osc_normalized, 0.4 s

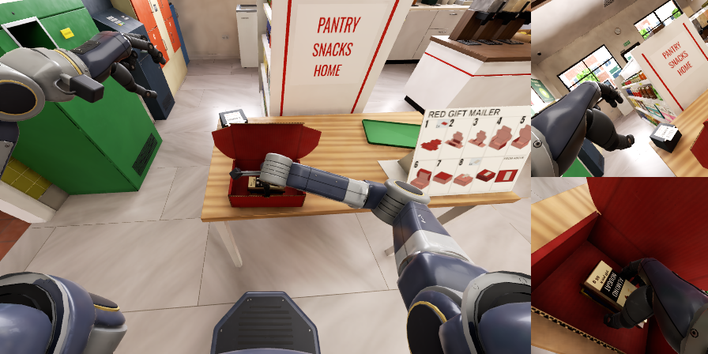R 502 -4 829, 0 0 -100, 100 5 0, 73, tips 15 4 124, 21 90 126, 4 96 125, -13 90 122, -27 92 108. L 549 255 1183, 67 -24 -71, -66 24 -71, 62, tips 15 -8 124, 24 -85 125, 6 -85 125, -10 -41 66, -21 -39 60. Base. Head 0 50. Camera 111 1 1346, 64 0 -77, 0 -100 0

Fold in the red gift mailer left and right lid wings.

[-0.031, -0.012, 0.387, 0.000, 0.000, 0.000, -0.47, 0.000, 0.000, 0.000, 0.000, 0.000, 0.000, 0.000, -0.020, 0.000, 0.000, 0.000, 0.000, 0.000, 0.000, 0.000, -0.016, 0.002, -0.076, -0.045, 0.085, -0.042, -0.29, 0.000, 0.000, 0.000, 0.000, 0.000, 0.000, 0.000, 0.000, 0.000, 0.000, 0.000, 0.000, 0.000, 0.000, 0.000, 0.000, 0.000, 0.000, 0.000, 0.000]
